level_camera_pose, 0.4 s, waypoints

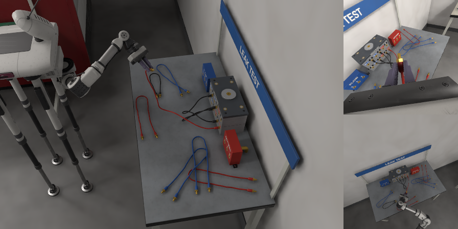R -145 1197 1347, 63 59 -50, -62 0 -79, 15. Base. Camera 1621, -1 76 64, 100 2 0
R464799587563559450438500421015 B500500500

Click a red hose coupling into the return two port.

R464798587565559452441500420000
